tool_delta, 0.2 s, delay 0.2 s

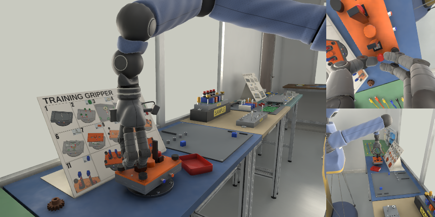R -88 255 554, -1 100 0, 44 0 -90, 7, tips 0 -18 158, 15 16 160, -15 9 159. Base. Camera 342, 0 19 98, 100 1 0

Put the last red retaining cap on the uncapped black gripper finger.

R515493500500501501498t500501499i500498499m500500500 B500500500
